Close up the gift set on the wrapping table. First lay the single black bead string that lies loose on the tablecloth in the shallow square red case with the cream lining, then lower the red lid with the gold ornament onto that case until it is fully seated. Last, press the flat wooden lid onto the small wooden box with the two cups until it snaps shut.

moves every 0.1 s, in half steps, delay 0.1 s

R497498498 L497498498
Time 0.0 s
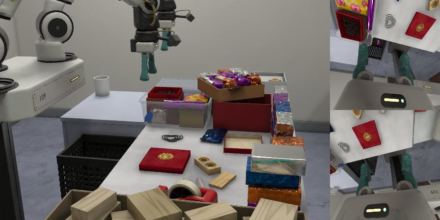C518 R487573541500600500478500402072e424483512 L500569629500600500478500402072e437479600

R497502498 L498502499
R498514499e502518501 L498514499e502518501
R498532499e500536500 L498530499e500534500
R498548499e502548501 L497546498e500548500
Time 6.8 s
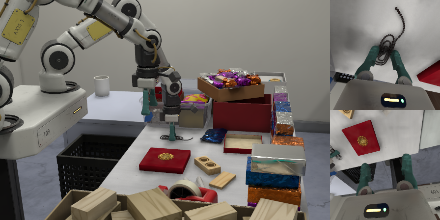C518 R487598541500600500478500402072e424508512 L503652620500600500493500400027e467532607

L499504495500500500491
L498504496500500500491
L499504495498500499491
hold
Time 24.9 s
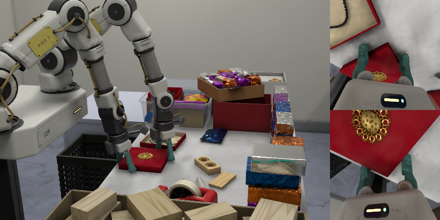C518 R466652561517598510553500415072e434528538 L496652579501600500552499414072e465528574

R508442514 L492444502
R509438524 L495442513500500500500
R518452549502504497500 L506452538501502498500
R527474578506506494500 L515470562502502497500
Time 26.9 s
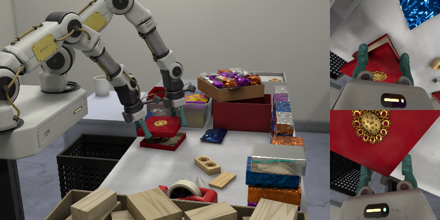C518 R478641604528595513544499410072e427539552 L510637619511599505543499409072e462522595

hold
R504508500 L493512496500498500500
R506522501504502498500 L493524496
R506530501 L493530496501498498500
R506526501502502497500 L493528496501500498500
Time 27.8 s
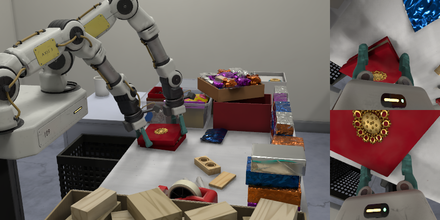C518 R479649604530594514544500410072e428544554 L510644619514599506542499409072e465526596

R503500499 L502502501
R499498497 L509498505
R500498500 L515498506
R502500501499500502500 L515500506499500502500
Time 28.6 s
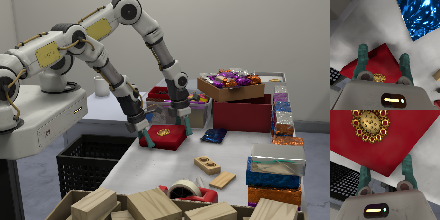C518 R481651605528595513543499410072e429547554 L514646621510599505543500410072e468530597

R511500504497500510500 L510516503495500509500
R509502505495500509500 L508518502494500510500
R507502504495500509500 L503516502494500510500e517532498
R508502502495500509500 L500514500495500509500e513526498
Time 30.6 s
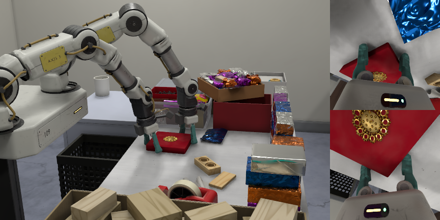C518 R487652594517598510550500413072e439547546 L518652612501600500549500413072e473538591

R509496464498496499500 L498498467
R506496478499498497500 L496498479500496500500
hold
hold
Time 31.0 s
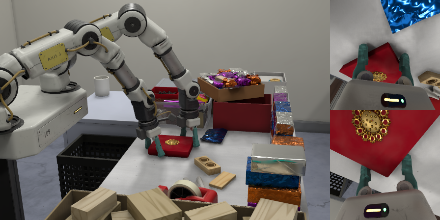C518 R488651586517598510554500416072e441544542 L519652605500600500553500415072e473538587

L495498497
R498496499 L497496498
R489490491 L502488501
R475482483 L507476504
R459462474 L503450506501504498500
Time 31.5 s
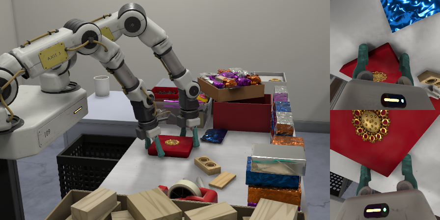C518 R488651586517598510554499416072e441543541 L519651605500600499553500415072e473537587

R451446465 L489434503500508496493
R448438450500502500500 L467446497501518494500
R450442434499506502500 L447472492502528492500
R462452414499510502500 L437492489502536492500
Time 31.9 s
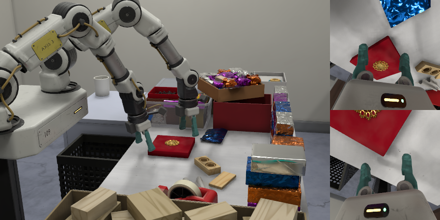C518 R479642579518598511553499415072e435530538 L517641606502600500548499412069e468529587

R475464398499514502500 L434496490502536492500
R483474389500516500500 L436496491502534492500
R484476387500516500500 L437496489501534491500
R485476385499518502500 L435496488501536491500
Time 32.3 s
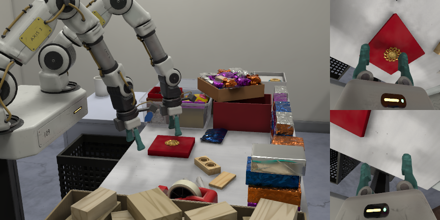C518 R473634560519598509546500411072e430517528 L504640604508600500525498403065e461521591

R485476385499518502500 L434496490501536491500
R485478385499516502500 L436496491502534492500
R485478385500516500500 L436498491502534492500
R485476385500516500500 L437506489502534492500
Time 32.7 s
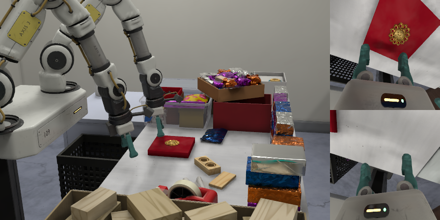C518 R471629537519598507535500406072e427510515 L491639602515599498500498400065e455515598

R485476385498518499500 L443516491501530491500
R486476388497516501500 L460532493500520496500
R488478396499516502500 L480546498499510497500
R489484418499512502500 L494550499
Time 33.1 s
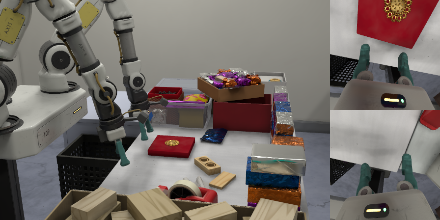C518 R468624515520598505524500403072e421505503 L481643601519598496479500402065e453516606

R493488440500508500500 L498542499
R493494468498504499500 L498524499
R495496488
hold
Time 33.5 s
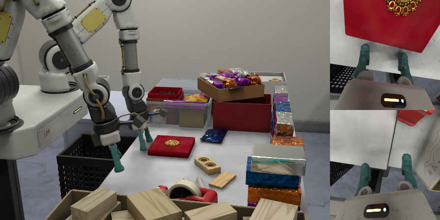C518 R467622502520598504518500402072e417503496 L480651600520598495478499402065e459523611

hold
hold
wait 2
L506496497
L518496497502500501500
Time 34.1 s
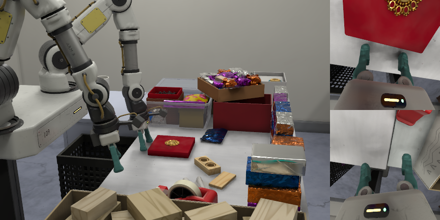C518 R467622502520598503518499402072e417503497 L480652600520598495478499402065e459523611

L532496493
L543498490
L551498488
L555498485
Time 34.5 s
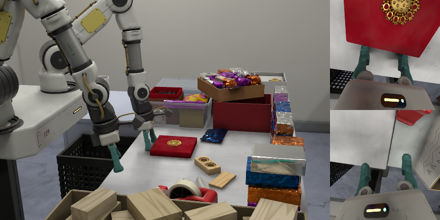C518 R467622502520598503518499402072e417503497 L486651599519598496478500402065e461524606

L556498486
L556498486
L556498486
L556498486
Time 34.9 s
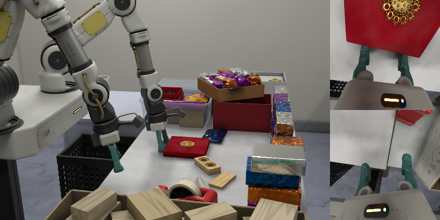C518 R467622502520598503518499402072e417503497 L497651597519598496478500402065e464525600

L556498486
L555498485
L556498486
L556498486
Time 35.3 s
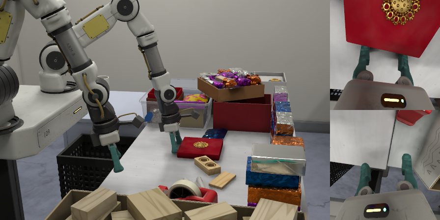C518 R467622502520598503518499402072e417503497 L509651594519598496478500402065e467529595

L555498488
L555498485
L556496486
L556498486
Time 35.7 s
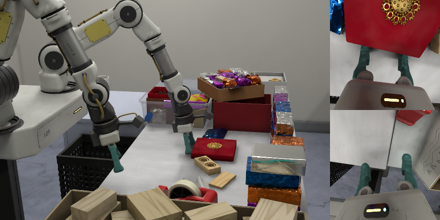C518 R467622502520598503518499402072e417503497 L521651591519598496478500402065e471533590

L555498488
L556498486
L556498486
L554498487
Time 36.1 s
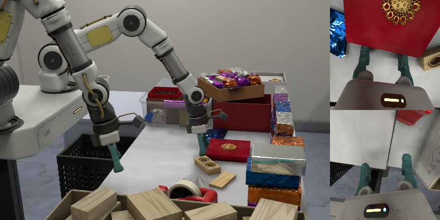C518 R467622502520598503518499402072e417503497 L533651588519598496478500402065e474539587

L548498488
L540498491
L524498495
hold
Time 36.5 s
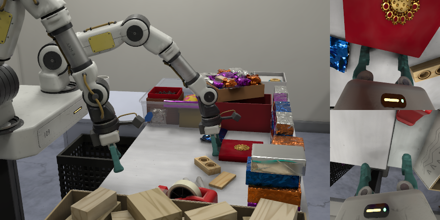C518 R467622502520598503518499402072e417503497 L543651586519598496478500402065e476546585

hold
hold
L493478500
L488458500500498500500
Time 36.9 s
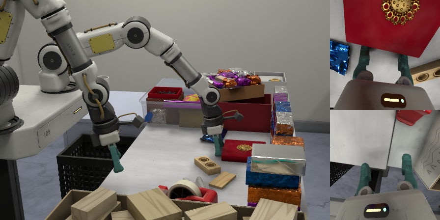C518 R467622502520598503518499402072e417503497 L544651586519598496478500402065e476547585

R498498499 L492446491498482496500e482458478
L499452478497462494470
L513468466493444492500
L522486457492434491500
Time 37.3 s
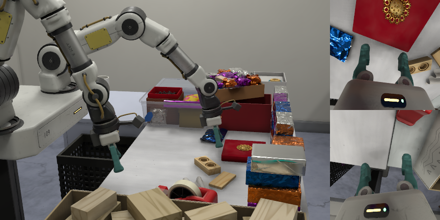C518 R467622502520598503518499402072e417503497 L543642583523597498495499400065e473540581

L528498456493428489500
L529498454493426489500
L527498453493428489500
L526498455493428489500
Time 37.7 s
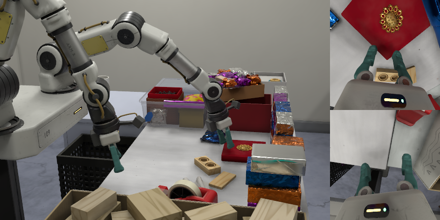C518 R467622502520598503518499402072e417503497 L549641575529596505544492410035e472543568

L526498455492426486500
L526498455492428486500
L528498456493428489500
L526500459493430489500
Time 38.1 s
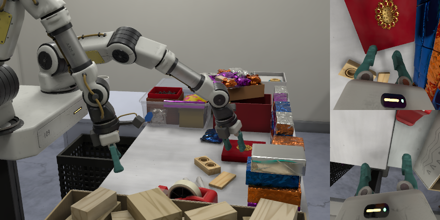C518 R467622502520598503518499402072e417503497 L555641565531594516581483443035e470553557

L520516465494442490500
L512532475495458493500
L506540490496478495500
L501538498
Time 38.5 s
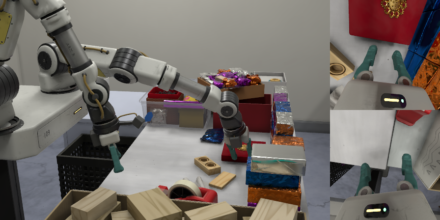C518 R467622502520598503518499402072e417503497 L559645558529593524594477477035e471567555

L499524502499498497500
hold
hold
hold
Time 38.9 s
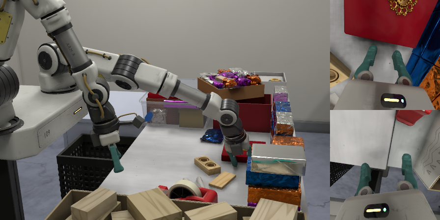C518 R467622502520598503518499402072e417503497 L559650558530593524595475479035e471573557

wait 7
L498496511
L501496522
L504496533
L507496541
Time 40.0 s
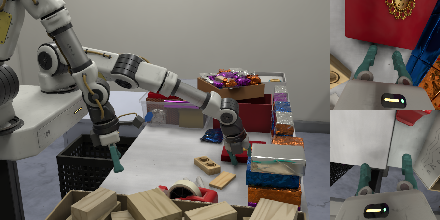C518 R467622502520598503518499402072e417503497 L560650560530593524595475479035e472572558

L509498549
L510498552
L508498546
L507498541
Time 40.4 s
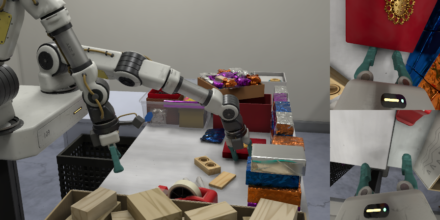C518 R467622502520598503518499402072e417503497 L562649569529593523595475479035e474571561

L503500527
hold
L498500503
hold
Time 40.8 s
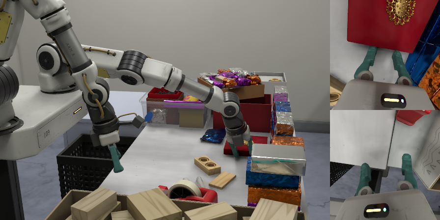C518 R467622502520598503518499402072e417503497 L563649574530593523594475479035e475571564

L497496501
L496480495
L493458484502502501500
L484444463502508504500
L473444443506514506537
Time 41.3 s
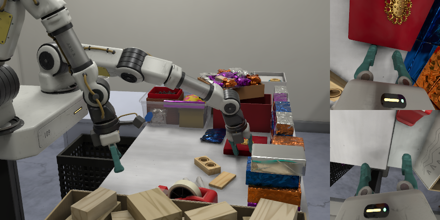C518 R467622502520598503518499402072e417503497 L562646573530593524594475478035e474568562

L458464421508526509500
L446486405511536513500
L440500396512540516500
L440502396513540517500e460496449
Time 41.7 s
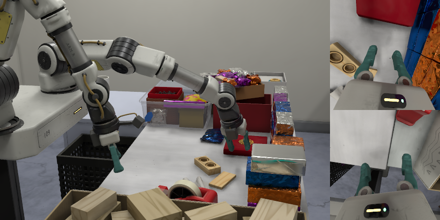C518 R467622502520598503518499402072e417503497 L555638559528593524591482462035e468559552

L443500403512538516500e464504454
L447502412511536513500e467506461
L457502429507528511500e477504475
L470500453507518508500
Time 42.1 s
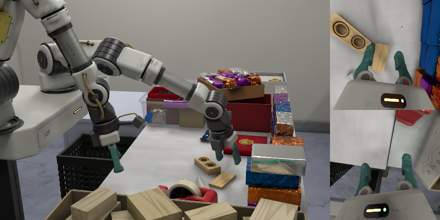C518 R467622502520598503518499402072e417503497 L544639539525594524578496437056e461558542

L484498475502510504500
hold
hold
hold
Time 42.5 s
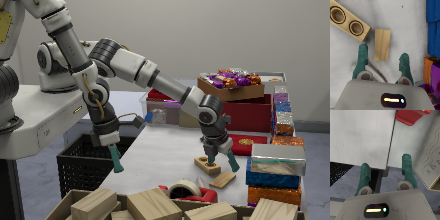C518 R467622502520598503518499402072e417503497 L540639532524594525572500430072e459558540

hold
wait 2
L495516504
L493534505
L494546506
